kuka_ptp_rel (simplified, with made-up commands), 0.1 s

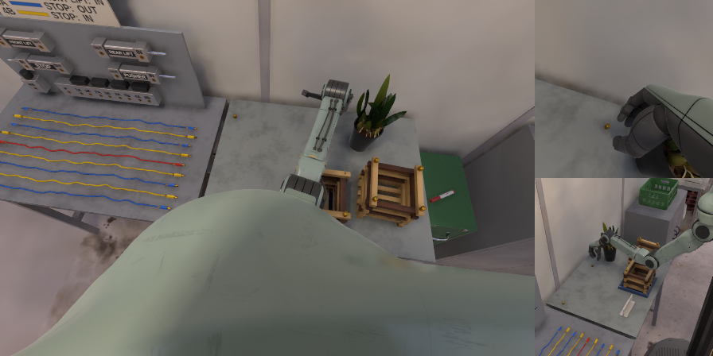R joints 32 33 68 -7 -65 11, 685 -379 104, -1 1 -100, 74 -67 -2, 29, tips 19 32 149, 31 80 150, 8 80 149, -14 49 80. Torso joints 779. Base. Camera 91 -12 878, 43 -8 -90, -19 -98 0

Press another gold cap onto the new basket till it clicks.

PTP_REL {A1 0.15, A2 1.59, A3 -4.89, A4 0.10, A5 3.57, A6 -0.55}
GRIP(29.1)
